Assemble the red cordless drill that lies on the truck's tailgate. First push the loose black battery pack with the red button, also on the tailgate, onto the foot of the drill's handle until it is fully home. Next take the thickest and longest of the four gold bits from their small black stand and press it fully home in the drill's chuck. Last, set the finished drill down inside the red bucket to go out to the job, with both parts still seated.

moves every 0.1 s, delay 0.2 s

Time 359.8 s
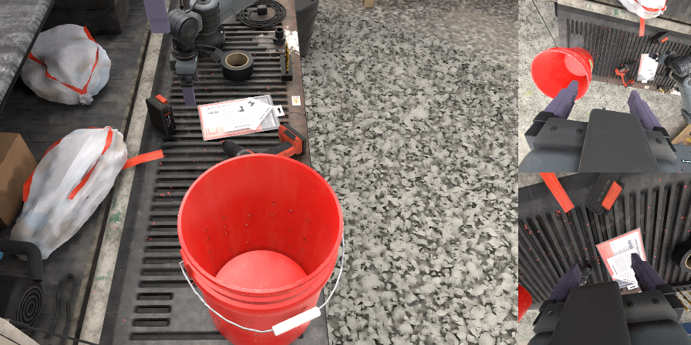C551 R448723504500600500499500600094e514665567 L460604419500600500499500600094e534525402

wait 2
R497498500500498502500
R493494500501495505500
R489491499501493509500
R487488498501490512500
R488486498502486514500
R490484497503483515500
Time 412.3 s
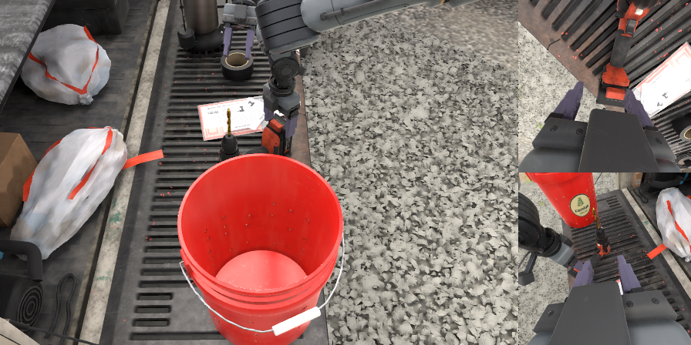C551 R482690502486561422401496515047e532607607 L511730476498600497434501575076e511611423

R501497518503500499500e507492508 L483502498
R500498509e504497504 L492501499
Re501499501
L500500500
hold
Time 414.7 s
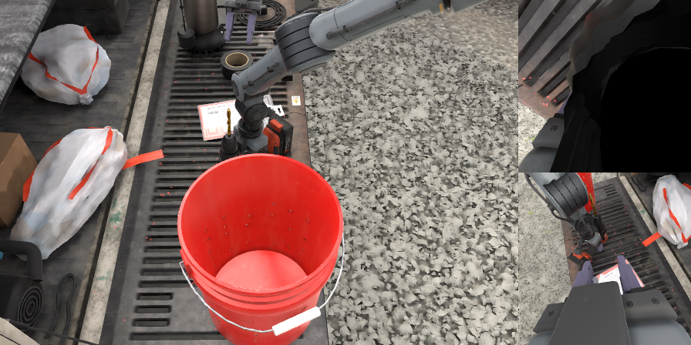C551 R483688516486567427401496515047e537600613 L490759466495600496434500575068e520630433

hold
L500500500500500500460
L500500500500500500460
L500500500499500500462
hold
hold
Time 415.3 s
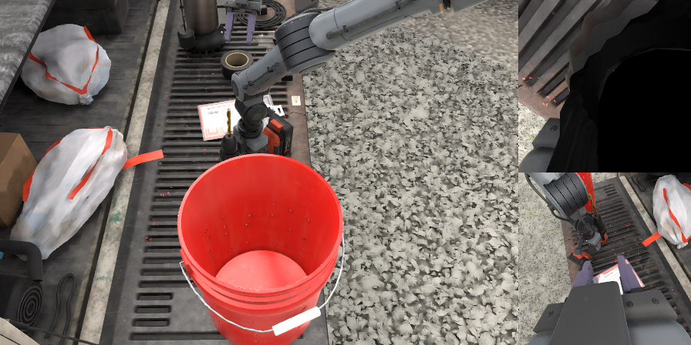C551 R483688516486567427401496515047e537600613 L490759466495600496434500575038e520630433

hold
L500489500
L500476500500500500500
L497459501502498501500
L495444501503495501500
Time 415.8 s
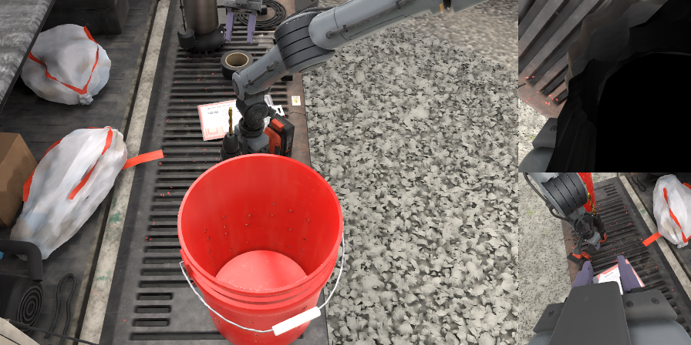C551 R484688516486567427401496515047e537600613 L491757466495600495434500575038e519629432

L496439501503493500500
L497440502503493500500
L498441502504493500500
L497441502504493501500
L496441501503493501500
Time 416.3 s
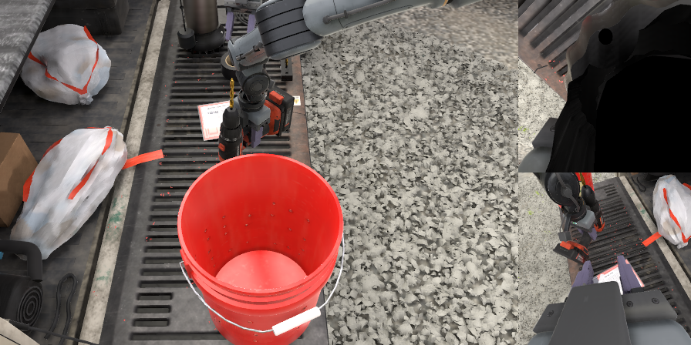C551 R483688516486567427401496515047e537600613 L490733466494600499427496568038e511610418

L497441502503493501500
L497440502504493501500
L497440502504493502500
L497440501503492502500
L497440501503492502500
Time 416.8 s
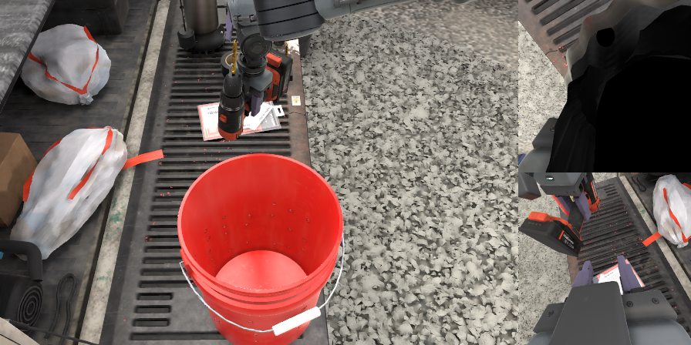C551 R483688516486567427401496515047e537600613 L490701467490599504417490555038e509592405

L497441498503492502500
L498442493503492502500
L499445484503492502500
L499449474502491502500
L501458463501491501500
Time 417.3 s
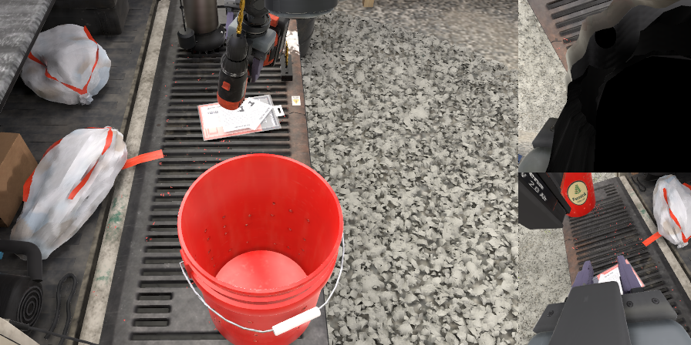C551 R483688516486567427401496515047e537600613 L490675465486599507411484542038e513576395

L502467455501491501500
L502478450500492501500
L502486448500493501500e533498460
R499500500 L503492447500494501500e536501461
L504495446500494501500e538504464
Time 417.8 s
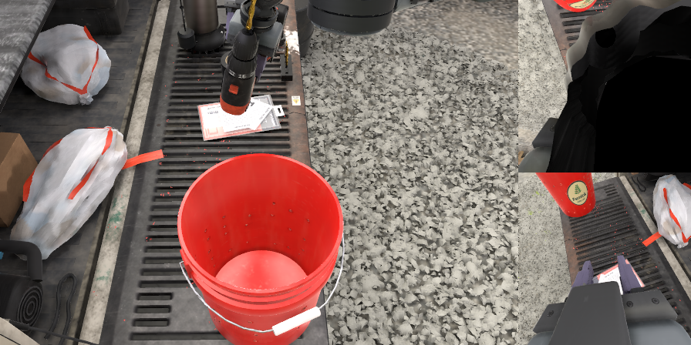C551 R483688516486567427401496515047e537600613 L491657442482598506405481526038e526568374

L504495446499493501500e539506466
L504496446499493500500e540508469
L503496447500494500500e540509474
L504496446500494500500e540511478
L504495446499494500500e540509480
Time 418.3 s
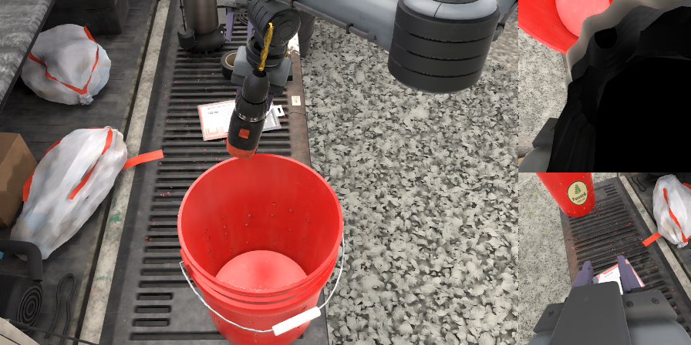C551 R483688516486567427401496515047e537600613 L494657412480598503403480515038e547571354

L504495446499494501500e539509484
L504495446499493501500
L504496447499493500500
L503496450499494500500
L503495456499495500500
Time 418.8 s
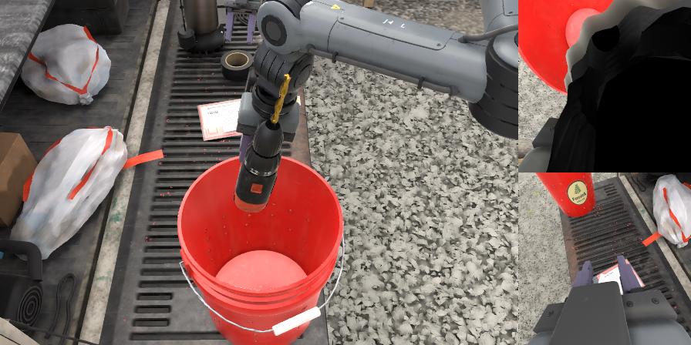C551 R483688516486567427401496515047e537601613 L497657382480598500402480505038e569578344

L502495466500496500500
L501494477500497501500
L500494489
L499494497
hold
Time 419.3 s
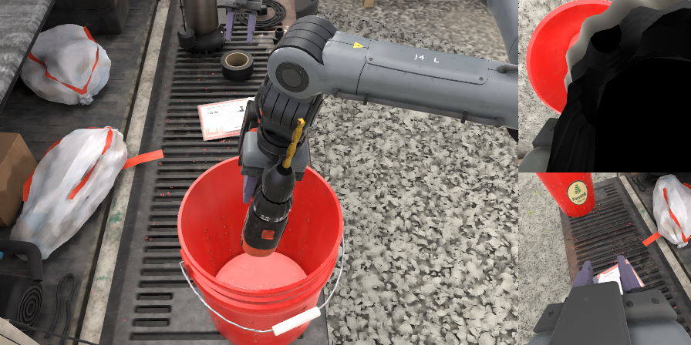C551 R483688516486567427401496515047e537601613 L499658364479598497402479497038e580583341

hold
hold
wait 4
L498494499
hold
L498494499
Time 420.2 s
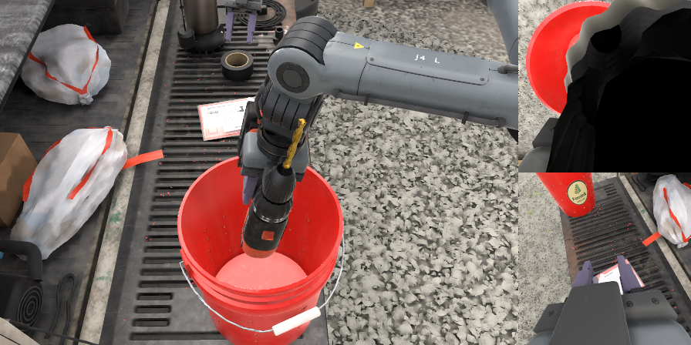C551 R483688516486567427401496515047e537601613 L498658364479598497402479498038e580583341

hold
hold
L500503499500500495500
L500514498500500491500
L500526497499500488500
L500534496498500488500e464495510
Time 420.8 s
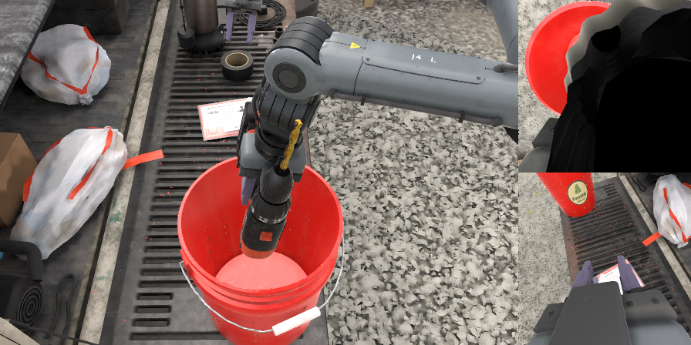C551 R484688516486567427401496515047e537601613 L498659363482598497402482498038e578582341

L500541497499500492500e472498509
L499543499500500497500
L501544499
L500544500
L499544499
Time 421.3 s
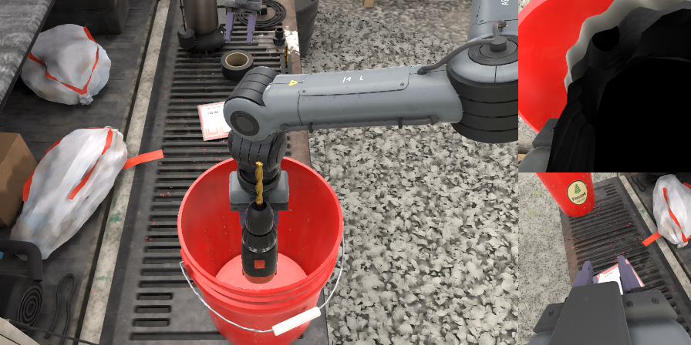C551 R483688516486567427401496515047e537601613 L498682362499600495400499498038e562582346

L499544499
L500544499
L500544499
L499544498
L499544498
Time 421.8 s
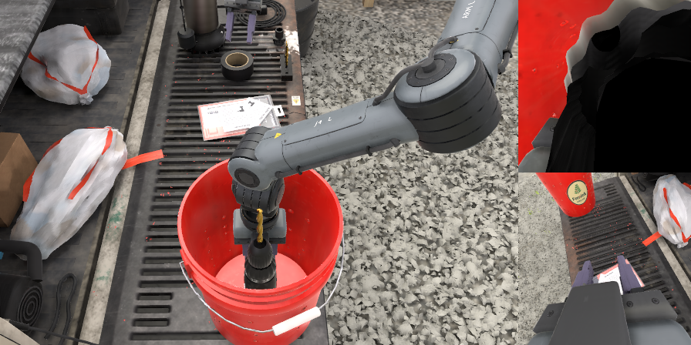C551 R483688516486567427401496515047e537601613 L498710363499600495400499498038e552591350

L499544499e483525517
L500544498e484527519
L499541498
L500536497
L499527497
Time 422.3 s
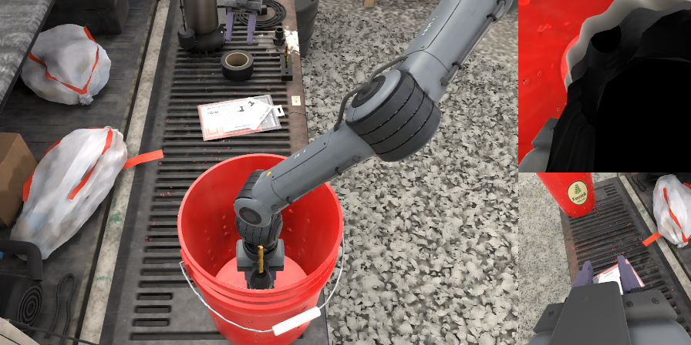C551 R483688516486567427401496515047e537600613 L498738363499600496400499498038e541607360

L499518497
L499511498
L499506498
L499501498
hold
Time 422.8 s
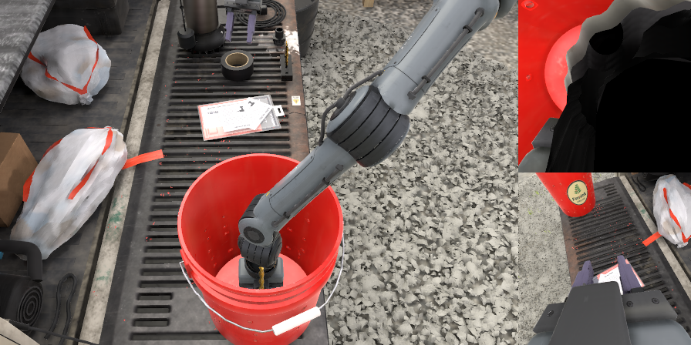C551 R483688516486567427401496515047e537600613 L498755363499600496400499498038e538621370

hold
L499499498499500500524
hold
hold
hold
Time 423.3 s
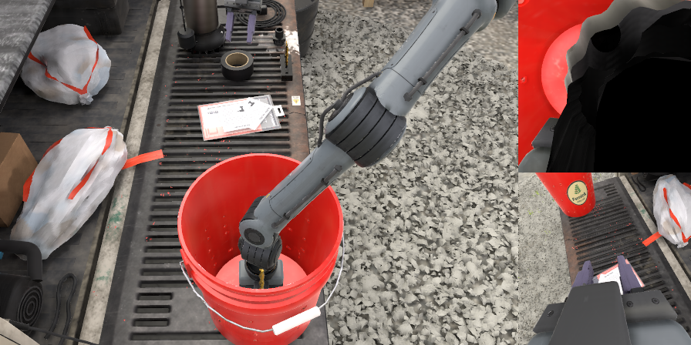C551 R483688516486567427401496515047e537600613 L498757363499600496400499498038e538623371

hold
hold
L502498499
L502490503
L501480508
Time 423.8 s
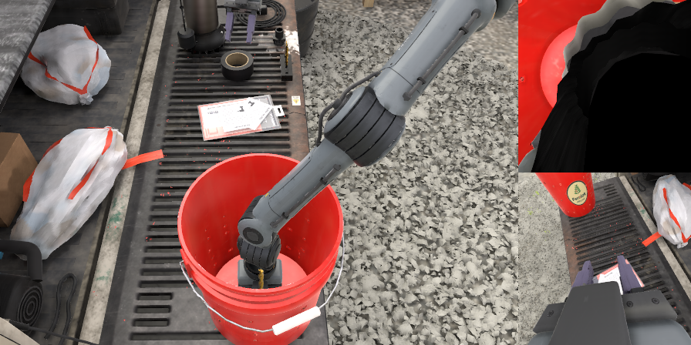C551 R483688516486567427401496515047e537600613 L498756363499600495400499498062e538622371

L499468510
L499458509
L500452506
L500450505
L500449505
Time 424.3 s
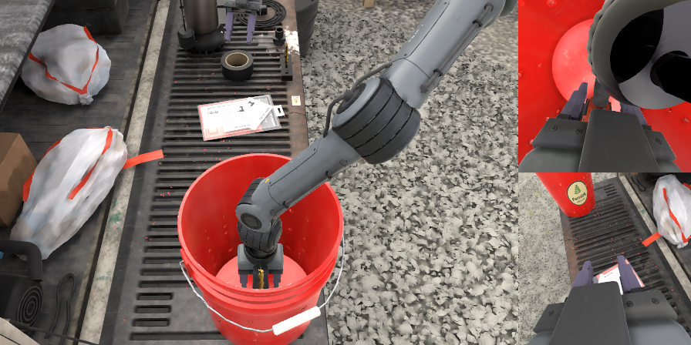C551 R483688516486567427401496515047e537600613 L498745366499600495400499498062e539610363

L500449505
L500449504
L499449504500500500500
L499448503500500502500
L499448502501500504500
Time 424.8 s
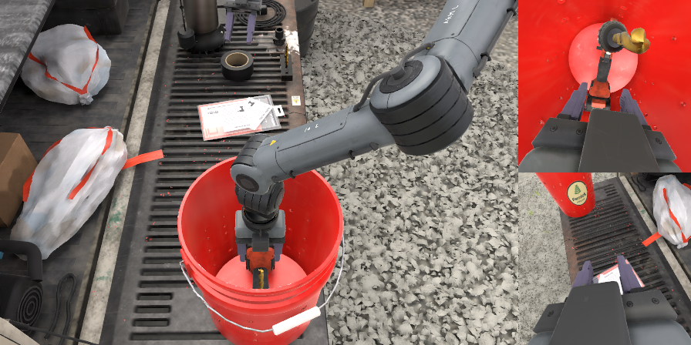C551 R483688516486567427401496515047e537600613 L498715369498600495400498498062e548593352

L499449502501500506500
Re500499500 L498449502501499506500e529486489
L498448501501499506500e528488491
L498449501501500506500
L499453501501500505500
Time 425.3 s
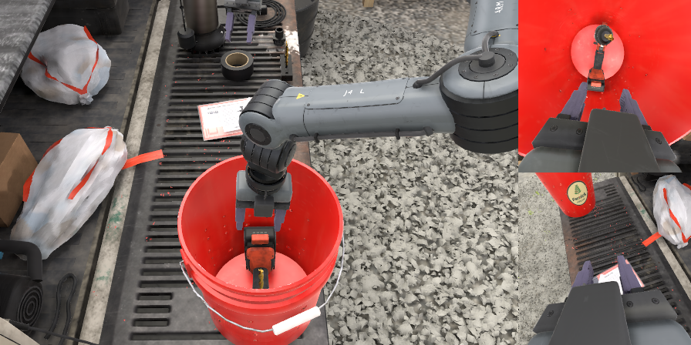C551 R483688516486567427401496515047e537600613 L497686370489599496401489498062e564584345

L498457501501500504500
L498467501501500503500
L499479501501500502500
L500490501
hold
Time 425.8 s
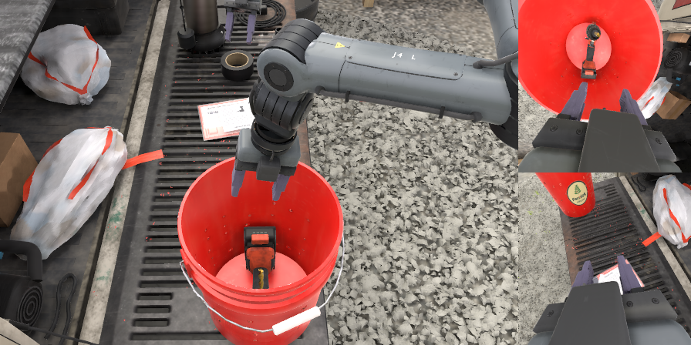C551 R483688516486567427401496515047e537600613 L496663371480598498402480498062e575582342

hold
hold
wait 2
L501500500
hold
hold
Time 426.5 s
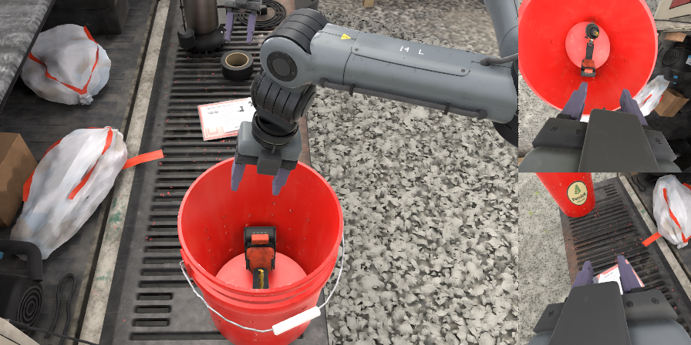C551 R483688516486567427401496515047e537600613 L496659371479598499402479497062e576582342

hold
hold
hold
hold
hold
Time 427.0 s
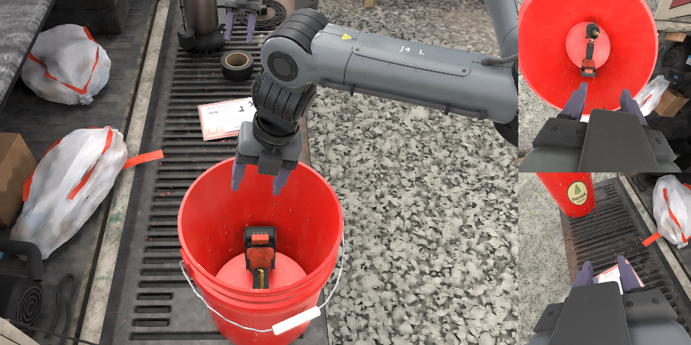C551 R483688516486567427401496515047e537600613 L497659371479598499402479497062e576582342

hold
hold
hold
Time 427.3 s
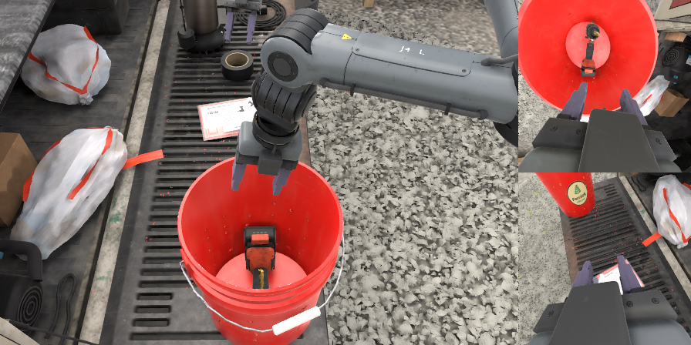C551 R483688516486567427401496515047e537600613 L497659371479598499402479497062e576582342

hold
hold
hold
hold
hold
hold
hold
hold
hold
L500501500
hold
L500500500
done
